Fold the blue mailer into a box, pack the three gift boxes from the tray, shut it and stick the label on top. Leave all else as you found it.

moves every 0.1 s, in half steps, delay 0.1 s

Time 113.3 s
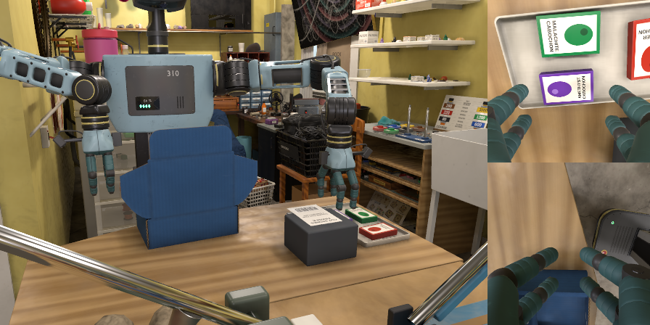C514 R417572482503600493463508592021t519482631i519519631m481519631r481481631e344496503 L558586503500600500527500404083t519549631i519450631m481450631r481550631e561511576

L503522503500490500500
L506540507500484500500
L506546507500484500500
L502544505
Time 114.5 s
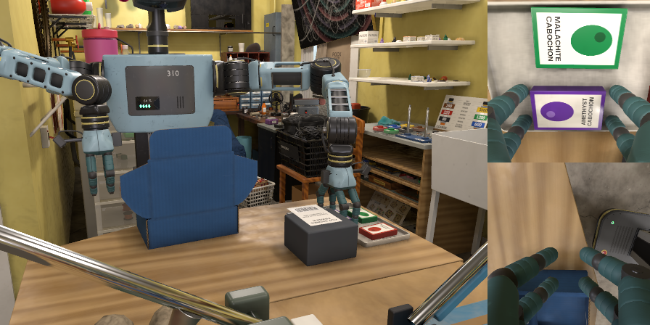C514 R417572481503600493463508592022t519481631i519519631m481519632r481481631e344496503 L559598503500600500535500406082t519549631i519451631m481451631r481549631e561513574

Lt500495500i500504500m500504500r500495500
Li500504500m500504500r500495500
Lt500495500i500504500m500504500r500495500
Lt500499500i500503500m500503500r500497500
Lt500495500i500508500m500509500r500491500
Lt500494500i500511500m500511500r500489500
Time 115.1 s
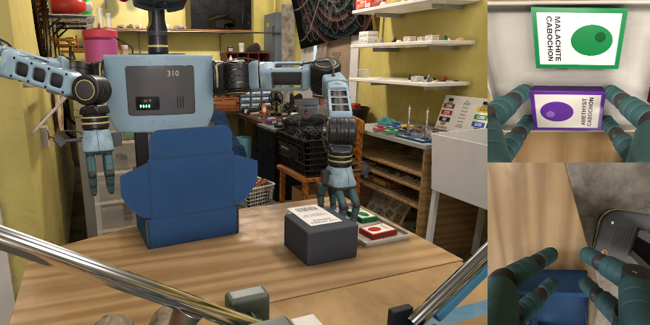C514 R417572481503600493463508592022t519481631i519519631m481519632r481481631e344496503 L559598503500600500535500406071t519543631i519455631m481456631r481542631e561513574

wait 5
L497496501
hold
hold
hold
L497454503
L488412503500498500500
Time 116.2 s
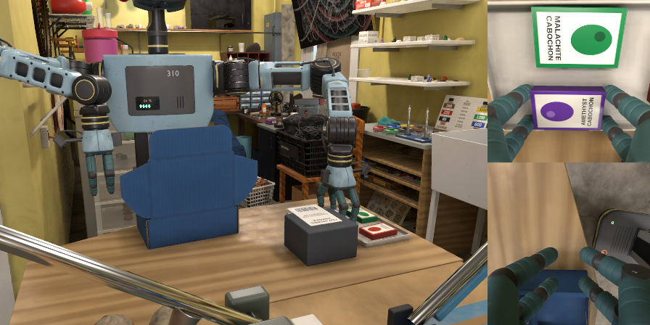C514 R417572481503600493463508592022t519481631i519519631m481519632r481481631e344496503 L559598503500600500535500406071t519542631i519456631m481456631r481542631e561513574

L457398507
L421412514500498500500
L391440518500498500500
L373460519501496498500
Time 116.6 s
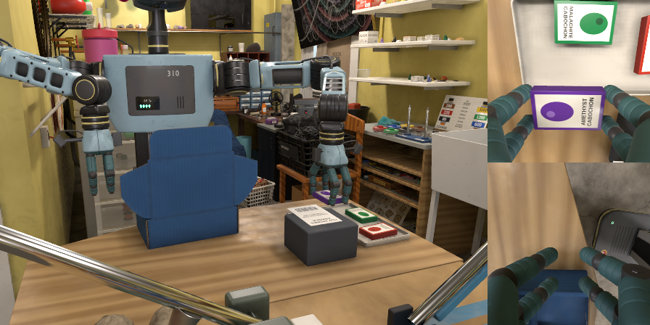C514 R417572482503600493463508592022t519481631i519519631m481519632r481481631e344496503 L551583504500600499536500407071t519542631i519456631m481456631r481542631e562511578

L365474522
L360480522502496501500
L360482522
L359484519501496503500
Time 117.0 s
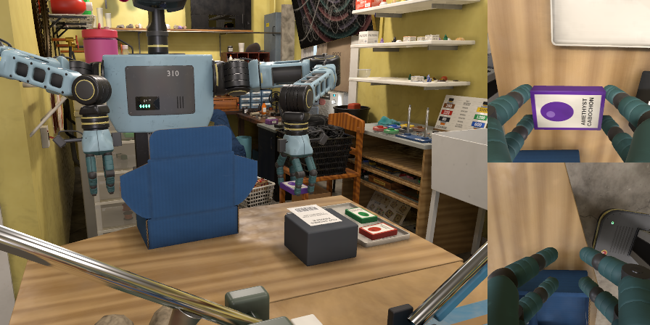C514 R417572481503600493463508592022t519481631i519519631m481519632r481481631e344496503 L530579508501600500538499408071t519542631i519456631m481456631r481542631e561510577

L360486508e480478423
L359488495e468470402
L361492476
L364496462
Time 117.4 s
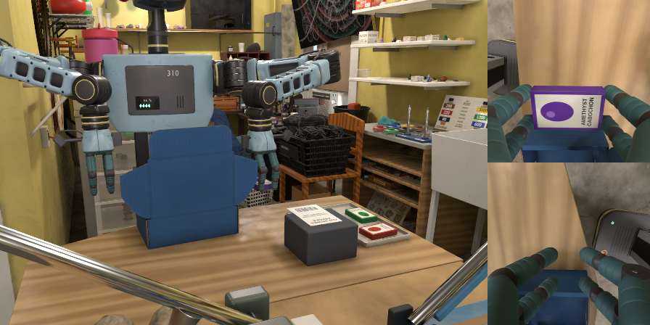C514 R417572482503600493463508592022t519481631i519519631m481519632r481481631e344496503 L507577508501600500540500408071t519542631i519456631m481456631r481542631e559507565

L366500452499500502500
L366502447
L367502446e405494386
L367500446e398496396
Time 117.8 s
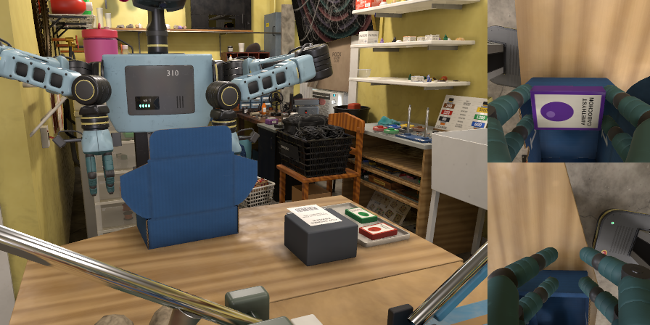C514 R417572481503600493463508592022t519481631i519519631m481519632r481481631e344496503 L483577499501600501540500408071t519542631i519456631m481456631r481542631e544503540

L367500444e393500407
L369502445e390506419
L379516447
L396526453
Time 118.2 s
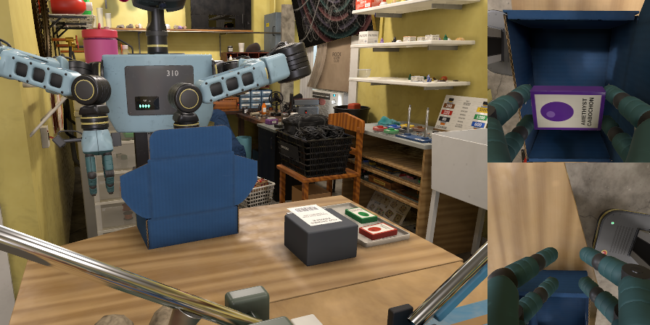C514 R417572481503600493463508592022t519481631i519519631m481519632r481481631e344496503 L462577490501600501540500408071t519542631i519456631m481456631r481542631e526504526

L429524468
L463514485
hold
hold
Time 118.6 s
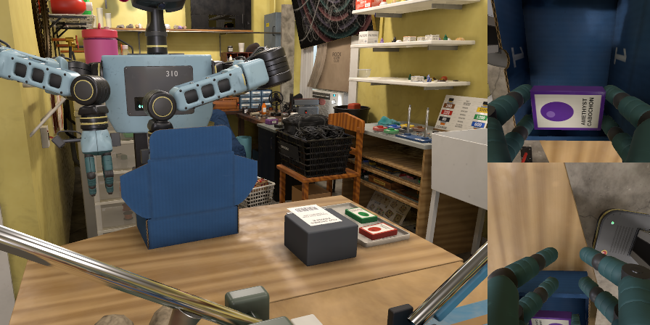C514 R417572481503600493463508592022t519481631i519519631m481519632r481481631e344496503 L453580486500600501540500408071t519542631i519456631m481456631r481542631e517506522

hold
hold
hold
hold
L502500501
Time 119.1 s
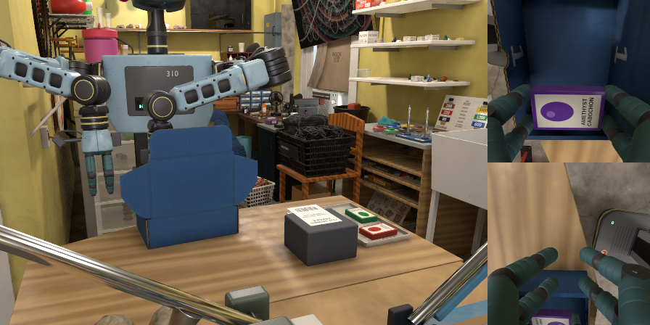C514 R417572481503600493463508592022t519481631i519519631m481519632r481481631e344496503 L453581486500600500540500408071t519542631i519456631m481456631r481542631e517506522

L504500502
hold
hold
hold
L499534502
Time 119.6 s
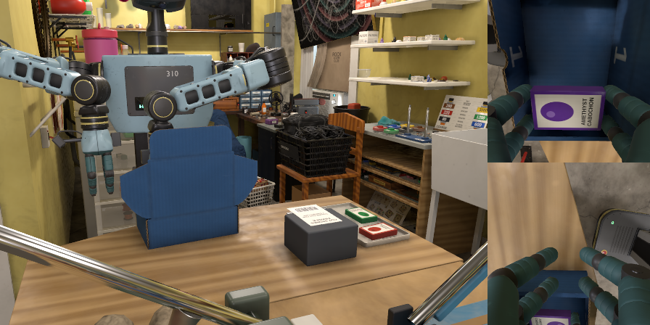C514 R417572481503600493463508592022t519481631i519519631m481519632r481481631e344496503 L453581485500600500540500408071t519542631i519456631m481456631r481542631e517506522

L497568501
L497582501
L499572502
L501558503
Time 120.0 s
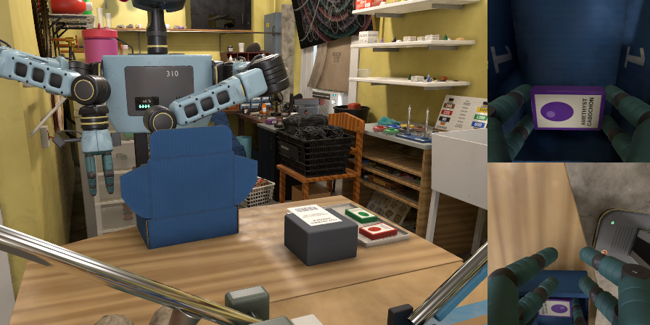C514 R417572481503600493463508592022t519481631i519519631m481519632r481481631e344496503 L452591485500600500540500408071t519542631i519456631m481456631r481542631e516511521

L500546504t500496500i500507500m500508500r500492500
L501530503t500499500i500502500m500503500r500497500
Lt500501500i500499500m500499500r500501500
Lt500503500i500497500m500497500r500503500
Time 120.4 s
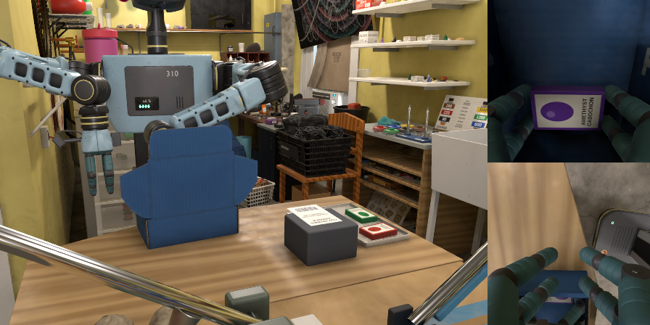C514 R417572481503600493463508592022t519481631i519519631m481519632r481481631e344496503 L452598485500600500540500408072t519543631i519455631m481455631r481543631e514515521

Lt500505500i500496500m500495500r500505500
Lt500504500m500496500r500504500
Lt500503500i500499500m500498500r500504500
hold
hold
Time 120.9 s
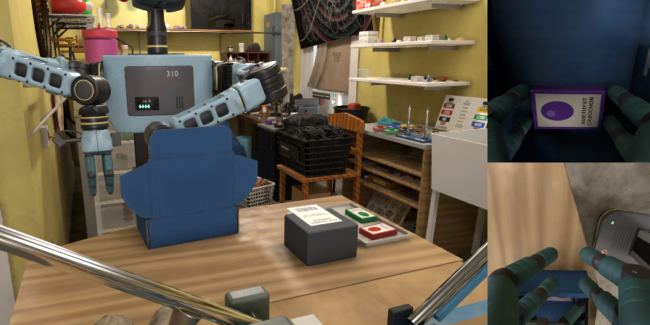C514 R417572481503600493463508592022t519481631i519519631m481519632r481481631e344496503 L452598485500600500540500408080t519548631i519452631m481451631r481548631e514515520

Li500499500
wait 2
L499460506
L500418509
L508386517
L522382528t500502500i500499500m500499500r500501500
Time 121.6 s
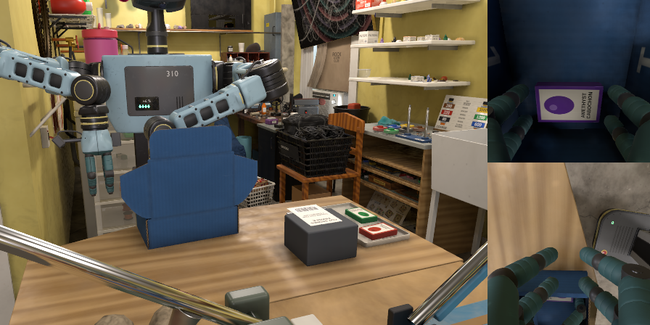C514 R417572481503600493463508592022t519481631i519519631m481519632r481481631e344496503 L452591486500600500540500408081t519548631i519451631m481451631r481548631e517510521

L559412540
L594450550
L620478555e605478568
L632490558
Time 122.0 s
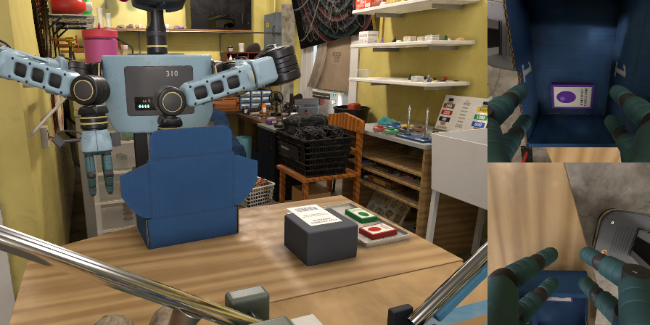C514 R417572481504600493463508592022t519481631i519519631m481519632r481481631e344496503 L460578491500600499540499408083t519550631i519451631m481451631r481549631e526504526

L635494560
L635496560
L635496560
L635498560
